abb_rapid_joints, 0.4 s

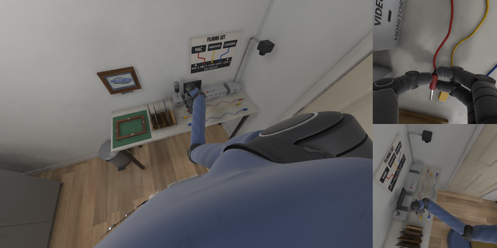R joints 21 -4 35 86 -53 -109 -163, 745 -422 34, 0 0 -100, -100 -5 0, 6, tips 0 -16 158, 15 12 160, -15 13 160. Torso joints 929. Base. Camera 118 -40 931, 48 -26 -84, -48 -87 0
MoveAbsJ [21.5,-3.9,34.6,85.9,-53.4,-108.9,-162.8], vmax, fine, tool0;
g_MoveTo 6.2;
Set_thumb [0.0,-16.5,158.5];
Set_index [15.2,11.9,160.0];
Set_middle [-15.2,12.7,160.1];
Set_torso [928.9];
Set_base [0.0,0.0,0.0];

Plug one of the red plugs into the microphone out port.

MoveAbsJ [21.6,-4.8,32.4,87.8,-44.7,-112.6,-148.4], vmax, fine, tool0;
g_MoveTo 0.0;
Set_thumb [0.0,-1.8,150.4];
Set_index [15.2,-0.1,154.0];
Set_middle [-15.2,0.7,154.1];
